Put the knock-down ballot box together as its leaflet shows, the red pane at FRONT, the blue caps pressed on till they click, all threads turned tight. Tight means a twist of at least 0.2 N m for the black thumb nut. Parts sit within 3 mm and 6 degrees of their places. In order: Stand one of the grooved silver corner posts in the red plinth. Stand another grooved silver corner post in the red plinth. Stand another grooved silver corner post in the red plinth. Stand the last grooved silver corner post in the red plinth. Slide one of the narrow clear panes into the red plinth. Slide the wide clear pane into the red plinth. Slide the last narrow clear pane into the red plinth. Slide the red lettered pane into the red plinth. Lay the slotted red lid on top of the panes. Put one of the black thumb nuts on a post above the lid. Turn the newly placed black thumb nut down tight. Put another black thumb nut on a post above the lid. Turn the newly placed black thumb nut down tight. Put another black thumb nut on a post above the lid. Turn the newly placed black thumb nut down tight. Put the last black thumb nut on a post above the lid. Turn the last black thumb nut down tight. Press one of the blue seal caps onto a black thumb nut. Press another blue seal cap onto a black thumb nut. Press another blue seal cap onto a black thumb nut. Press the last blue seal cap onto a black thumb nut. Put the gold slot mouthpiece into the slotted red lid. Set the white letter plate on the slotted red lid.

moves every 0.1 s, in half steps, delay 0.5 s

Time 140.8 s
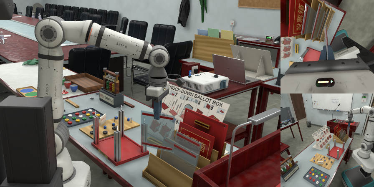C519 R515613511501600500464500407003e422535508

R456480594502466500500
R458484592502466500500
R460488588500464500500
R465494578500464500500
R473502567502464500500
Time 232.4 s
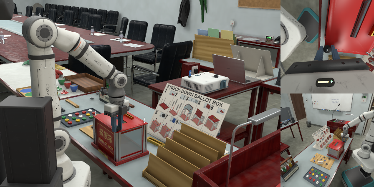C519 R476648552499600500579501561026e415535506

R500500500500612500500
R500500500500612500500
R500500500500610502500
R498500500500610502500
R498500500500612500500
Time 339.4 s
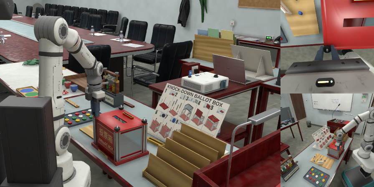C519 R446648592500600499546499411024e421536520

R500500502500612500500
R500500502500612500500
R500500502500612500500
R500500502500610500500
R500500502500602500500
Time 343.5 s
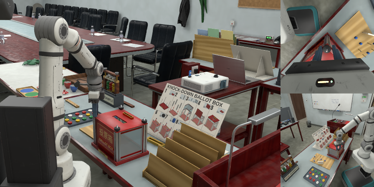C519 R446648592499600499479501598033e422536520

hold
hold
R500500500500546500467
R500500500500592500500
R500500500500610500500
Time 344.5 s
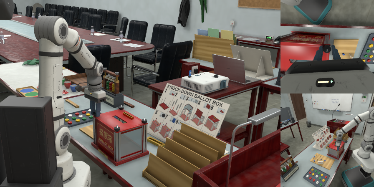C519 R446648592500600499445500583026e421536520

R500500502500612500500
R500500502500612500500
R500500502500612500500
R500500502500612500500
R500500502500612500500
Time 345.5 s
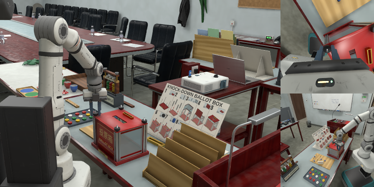C519 R446648592500600499600500506025e421536520

R500500502500612500500
R500500502500612500500
R500500502500612500500
R500500502500612500500
R500500502500612500500
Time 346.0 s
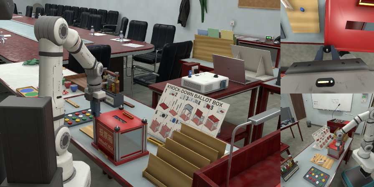C519 R446648592500600499555500417025e421536520

R500500502500612500500
R500500502500612500500
R500500502500612500500
R500500502500610500500
R500500500500602500500
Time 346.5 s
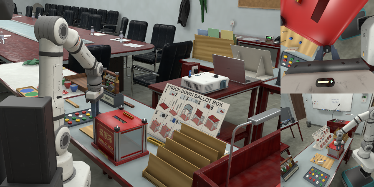C519 R446648592499600499455499411025e421536520

R500500500500564500500
R500500500500524500500
hold
hold
R500500500500454500510
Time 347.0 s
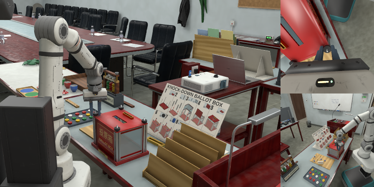C519 R446648592499600499400499493025e421536520

R500500500500406500508
R500500500500388500500
R500500500500388500500
R500500500500390500500
R500500500500390500500
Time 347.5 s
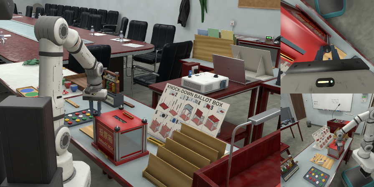C519 R446648592500600499400500508025e421536520

R500500500500388500500
R500500500500388500500
R500500500500388500500
R500500500500388500500
R500500500500388500500
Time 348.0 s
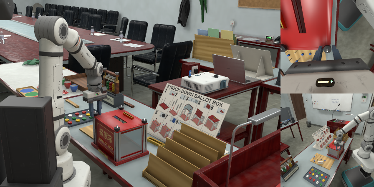C519 R446648592500600499441499419033e421536520

R500500500500388500500
R500500500500388500500
R500500500500390500500
R500500500500390500500
R500500500500388500500
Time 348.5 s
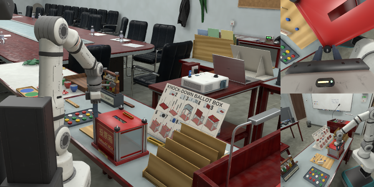C519 R446648592500600500541500409033e421536520

R500500500500388500500
R500500500500388500500
R500500500500388500500
R500500500500388500500
R500500500500388498500
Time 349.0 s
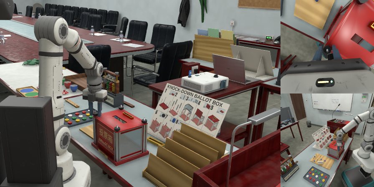C519 R446648592499600500599500489033e421536520

R500500500500390498500
R500500500500390500500
R500500500500388500500
R500500500500388500500
R500498500500388500500
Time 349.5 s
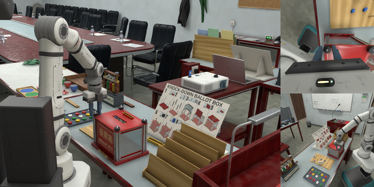C519 R446649592499600499559501581033e421536520

R500498500500388500500
R500500500500396500500
R500500500500436500500
R500500500500476502500
hold
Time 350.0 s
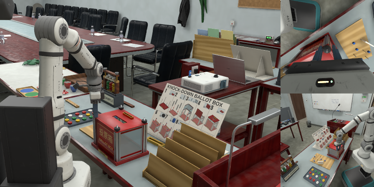C519 R446649592500600499460501591033e421536520

hold
R500500500500548500467
R500500500500594498500
R500500500500612498500
R500500500500612500500
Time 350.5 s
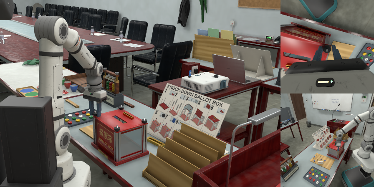C519 R446648592499600499414500552033e422536520

R500500502500612500500
R500500502500612500500
R500500502500612500500
R500500502500612500500
R500500502500612500500
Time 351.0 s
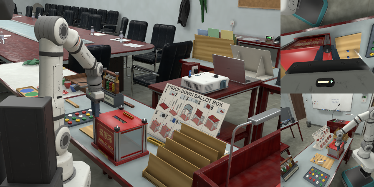C519 R446648592500600499464501593025e421536520

R500500502500612500500
R500500502500612500500
R500500502500612500500
R500500502500612500500
R500500502500612500500
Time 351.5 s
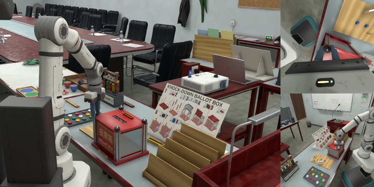C519 R446649592500600499563501578025e422536520

R500500502500612500500
R500500502500612500500
R500500502500610500500
R500500502500610500500
R500500502500612500500
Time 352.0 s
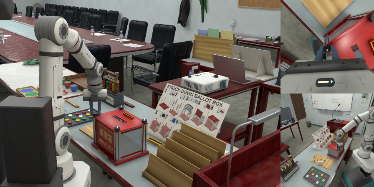C519 R446649592499600499599501485024e422536520

R500500502500612500500
R500500502500612500500
R500500502500612500500
R500500502500612500500
R500500502498612500500
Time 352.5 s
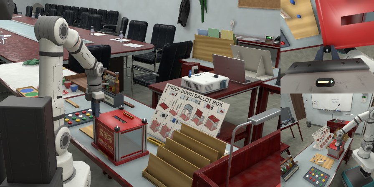C519 R446649592499600500537500407024e422536520

R500500502500612500500
R500500502500612500500
R500500502500612500500
R500500502500604500500
R500500502500566500500
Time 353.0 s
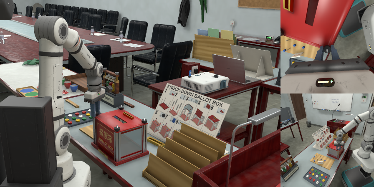C519 R446649592500600500438500422024e421536520

hold
hold
hold
R500500502500456500510
R500500502500410500509
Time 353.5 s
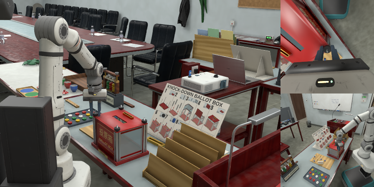C519 R446649592500600499400500509024e422536520

R500500502500392500500
R500500500500392500500
R500500500500392500500
R500500500500392500500
R500500500500394500500
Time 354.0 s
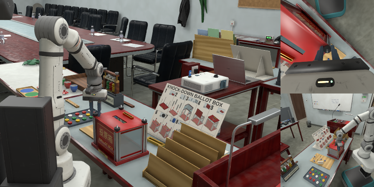C519 R446649592500600499400499491029e422536520

R500500498500394502500
R500498498500394502500
R500498500500394500500
R500500500500392500500
R500500500500392500500
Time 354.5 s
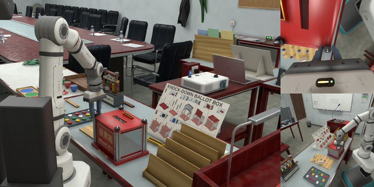C519 R446649592500600499455499411033e422536520

R500500500500394500500
R500498500500394500500
R500500500500392500500
R500500500500392500500
R500500500500394500500
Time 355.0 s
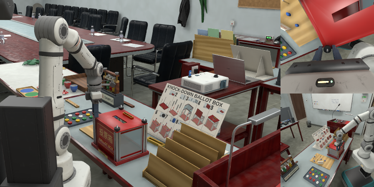C519 R446649592499600499550499414033e422536520

R500498500500394500500
R500498500500394500500
R500500500500392500500
R500500500500392500500
R500500500500400500500
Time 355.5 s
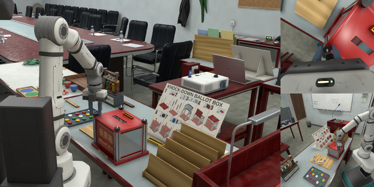C519 R446648592500600499600500496033e421536520

R500500500500438500500
R500500500500478500500
hold
hold
R500500500500548500467
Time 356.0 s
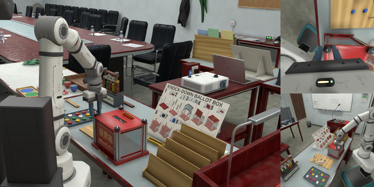C519 R446648592500600499558501582033e421536520

R500500500500594500500
R500500500500610500500
R500500502500610500500
R500500502500612500500
R500500500500612500500
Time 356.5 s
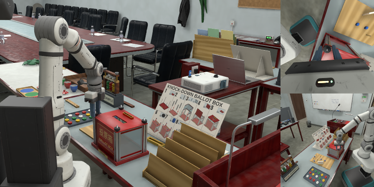C519 R446648592500600499545501589033e421536520

R500500500500612500500
R500500500500612500500
R500500500500612500500
R500500500500612500500
R500500500500612500500
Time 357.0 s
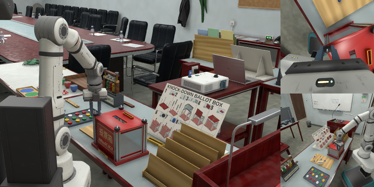C519 R446648592499600499600501507024e422536520

R500500502500612500500
R500500502500612500500
R500500502500612500500
R500500502500614500500
R500500500500496500500
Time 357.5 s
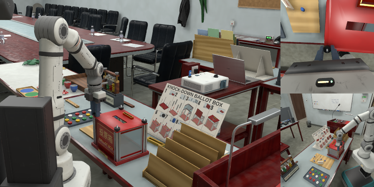C519 R446648592500600499556500417024e421536520

hold
hold
hold
hold
R500500500500498500510
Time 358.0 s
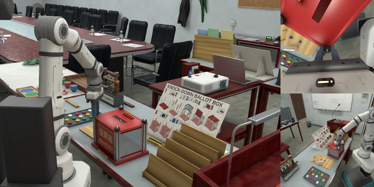C519 R446648592500600499467499406025e421536520

R500500500500498500509
hold
hold
hold
R500480500
R500452500
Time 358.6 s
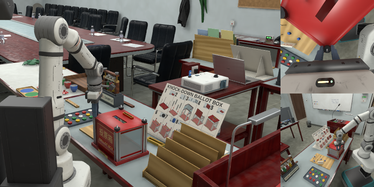C519 R446648592500600499489499401028e421536520

R500444504500496500500
R500452512500494500500
R503468526500492500500
R506480538500492500500
R506494560498492500500
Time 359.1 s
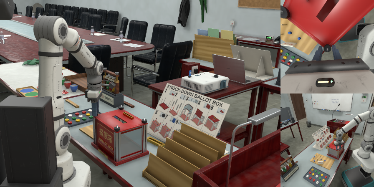C519 R446644592500600499490499401033e420536517

R509504580500492500500
R512518596500490500500
R512526602500490500500
R512542600500488500500
R512556594502488500500
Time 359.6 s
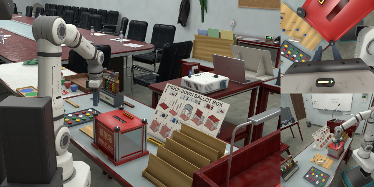C519 R447636600500600499497499400033e422536521

R509572580502486500500
R507588566502486500500
R504598546502488500500
R503604530502488500500
R503598518502490500500
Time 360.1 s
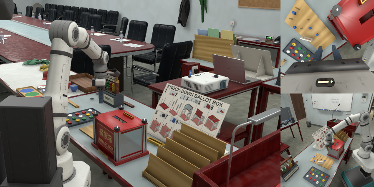C519 R450645626500600498507498400033e428544547

R502586508502492500500
R500556500
R500522498
R500502500500500500500
hold
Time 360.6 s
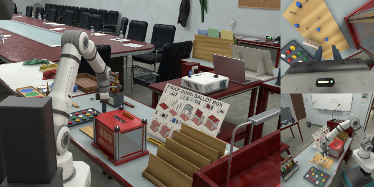C519 R451670638500600499518499402033e432556566

R500500500500500500497
R500508498
R502520498
R502530500
R502532500
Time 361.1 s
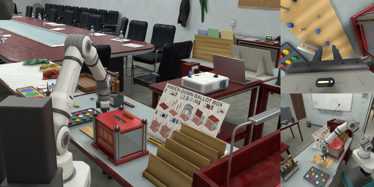C519 R451678638500600499520499402033e433558570

R502530500500502500500
R502528498
R502522498
hold
hold
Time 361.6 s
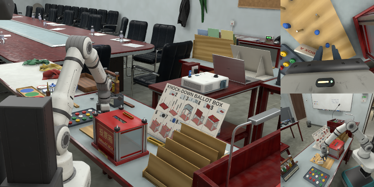C519 R452683638500600499520499402030e434561573

R498498500500500500470
hold
R500500500
hold
hold
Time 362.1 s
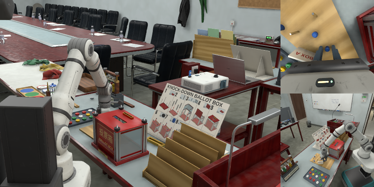C519 R452688638500600499519499402030e435563575

hold
hold
R500478500
R500450500
R500422498
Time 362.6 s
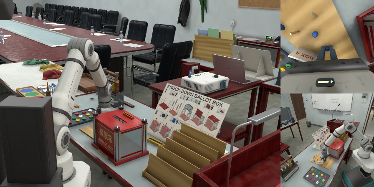C519 R452688638500600499519499402015e435563575

R500406496500498500500
R503398488500496500500
R505398480500496500500
R509402468498496500500
R512408455498496500500
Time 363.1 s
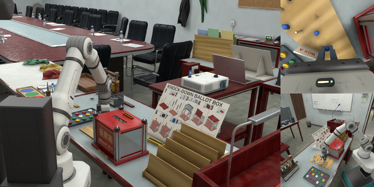C519 R452678638500600499519499402015e434558570

R516416441500494500500
R519426429500494500500
R521440419
R524450413498496500500
R526462407
